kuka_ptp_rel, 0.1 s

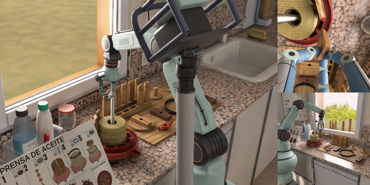R joints 12 24 82 7 68 11, 534 -86 219, 3 8 -100, 90 -43 -1, 4, tips 0 -16 146, -1 4 143, -10 5 145. Torso joints 306. Base. Camera -557 1100 1060, 55 -71 -45, -78 -63 4

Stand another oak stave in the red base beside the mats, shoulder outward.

PTP_REL {A1 -1.02, A2 -0.52, A3 1.47, A4 0.11, A5 -1.20, A6 -1.15}
GRIP(29.8)
